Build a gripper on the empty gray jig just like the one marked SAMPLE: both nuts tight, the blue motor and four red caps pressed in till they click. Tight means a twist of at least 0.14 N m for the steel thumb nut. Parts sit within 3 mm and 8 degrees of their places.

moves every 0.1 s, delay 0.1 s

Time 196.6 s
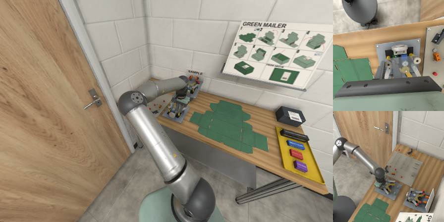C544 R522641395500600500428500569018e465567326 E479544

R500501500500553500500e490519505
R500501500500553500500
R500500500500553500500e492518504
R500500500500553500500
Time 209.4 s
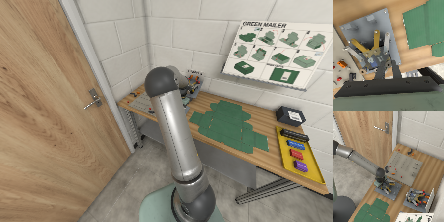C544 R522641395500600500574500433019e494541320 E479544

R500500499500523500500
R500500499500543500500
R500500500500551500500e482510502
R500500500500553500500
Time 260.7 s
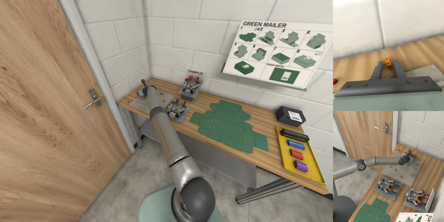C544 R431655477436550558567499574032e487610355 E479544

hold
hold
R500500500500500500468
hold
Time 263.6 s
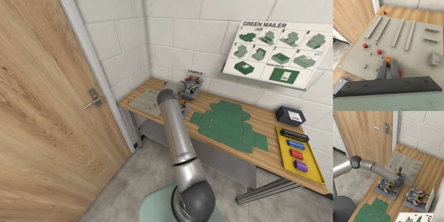C544 R486652436430571507509500600010e499580352 E479544

hold
R500500500500500500510
R500500500500500500509
hold
hold
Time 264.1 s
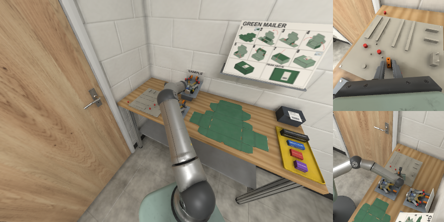C544 R486652436430571507509500600019e499580352 E479544

hold
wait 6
R500494500
R500488500500500498506
R499485500499500488500
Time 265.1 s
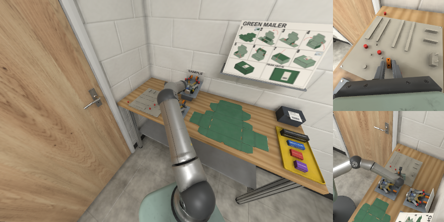C544 R486650436430571507509500600025e499578351 E479544

R498486500498500477500
R497489500498500469500
R499492501498500465500
R498494501497499465500e469517493
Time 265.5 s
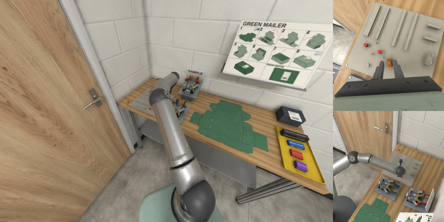C544 R485645436466594504509500600025e487577347 E479544

R499495500497499469500e475521496
R499500500498500478500
R500504500499500488500
R501505500500500495500
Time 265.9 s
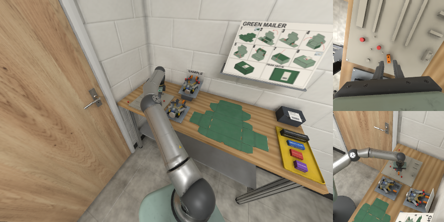C544 R485644436499600500509500600025e480584346 E479544

R501503500
R500501500
hold
hold
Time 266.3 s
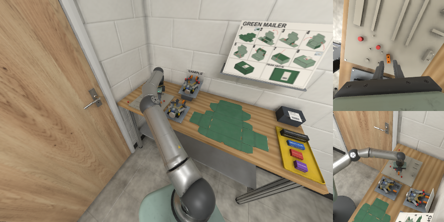C544 R485645436500600500509500600025e479585346 E479544

hold
hold
R500508500
R500516500500501500500
R499519500
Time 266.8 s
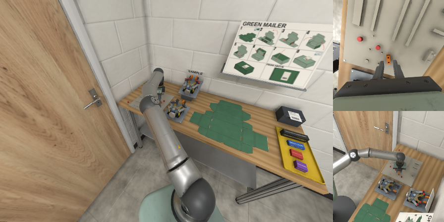C544 R485648436500600500509500600025e479586346 E479544

R499517499
R500510500
hold
hold
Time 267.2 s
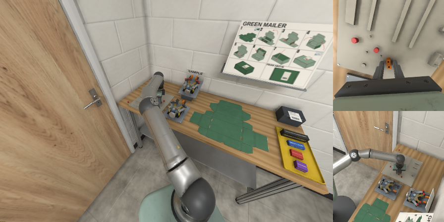C544 R485653436500600500510500600025e478587346 E479544

R500500500500500500475
hold
hold
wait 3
R500494500
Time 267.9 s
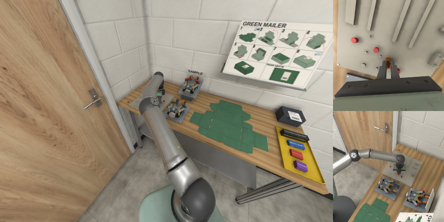C544 R485653436500600500510500600010e478587346 E479544

R503486499500498500500
R515480497500487500500
R529478496500476500500e508484498
R539480495500468500500
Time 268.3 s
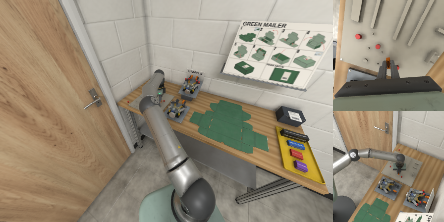C544 R489647435500600500496500600010e480582345 E479544

R544484493499463500500
R545486492499461500500
R545487493500461500500
R543488493500463500500
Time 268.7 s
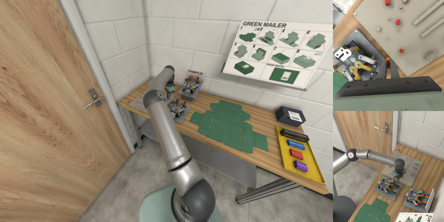C544 R508639432499600500444500583010e488573345 E479544

R539490494500467500500e517488501
R527496496500477499500
R514503498500487499500
R506504499
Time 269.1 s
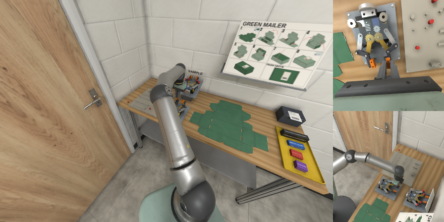C544 R522637430500600500415500552010e493569345 E479544

R502502500500499500500
hold
hold
hold
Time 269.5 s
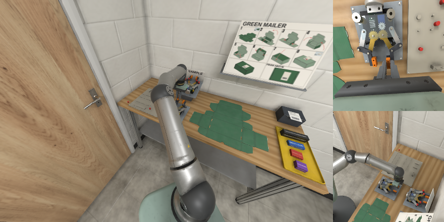C544 R523637430500600500413500550010e493569345 E479544

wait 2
R500503500
R500505499
R500506500
R500506500
R500504500
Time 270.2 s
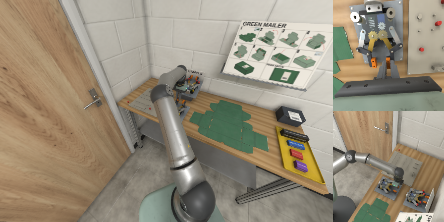C544 R523640430500600500414500550010e493570345 E479544

hold
hold
hold
R500503500
R500506500
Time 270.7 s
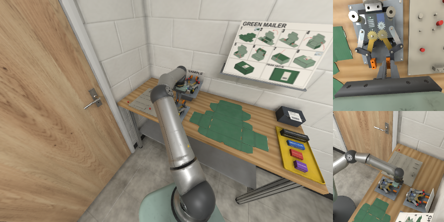C544 R523640430500600500414500550010e493570345 E479544

R500505500
hold
hold
R500501500500500500510
